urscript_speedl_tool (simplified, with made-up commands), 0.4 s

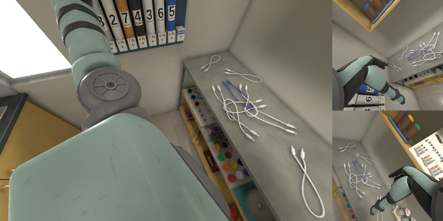R 309 55 185, 0 100 0, 80 0 59, 61, tips 13 -11 103, 13 89 104, 5 37 63. L 51 56 471, 0 100 0, -80 0 -59, 81, tips 13 10 103, 18 -89 104, 3 -89 105. Base. Head 54 57. Camera 1476, -2 85 53, 100 2 0

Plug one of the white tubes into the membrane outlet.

right: speedl(in_tool([-0.003, 0.000, 0.000, 0.00, 0.00, 0.00]), a=5)
right: rq_move(64)
right: set_thumb([0.000, 0.000, 0.000])
right: set_index([0.000, 0.000, 0.000])
right: set_middle([0.000, 0.000, 0.000])
left: speedl(in_tool([0.003, 0.000, -0.001, 0.00, 0.00, 0.00]), a=5)
left: rq_move(0)
left: set_thumb([0.000, 0.000, 0.000])
left: set_index([0.000, 0.000, 0.000])
left: set_middle([0.000, 0.000, 0.000])
set_base([-0.030, -0.113, 0.330])
set_head([0.00, 0.00])
